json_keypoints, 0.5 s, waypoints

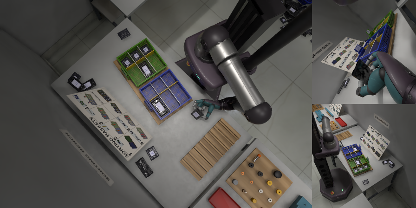R 204 245 828, 95 31 0, 31 -95 0, 30, tips 17 16 109, 16 77 108, 7 45 63, -10 42 56, -22 42 51. Base. Camera 473 262 1972, -7 -15 -99, -89 45 0
{"arm": {"points": [89.9, 207.4, 828.1, 196.2, 268.7, 827.8, 211.8, 220.8, 827.9], "thumb": [16.5, 15.5, 108.6], "index": [15.8, 77.3, 108.4], "middle": [6.7, 44.6, 62.5], "ring": [-10.4, 42.3, 56.0], "little": [-22.0, 41.7, 51.0]}, "base": [0.0, 0.0, 0.000]}

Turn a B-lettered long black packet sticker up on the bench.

{"arm": {"points": [9.3, 181.8, 833.6, 114.4, 246.5, 825.8, 132.5, 189.5, 825.9], "thumb": [15.5, 8.7, 116.9], "index": [15.2, 83.5, 117.2], "middle": [6.7, 44.1, 65.0], "ring": [-10.2, 41.3, 58.1], "little": [-21.8, 40.7, 52.9]}, "base": [-0.6, 0.1, 0.000]}
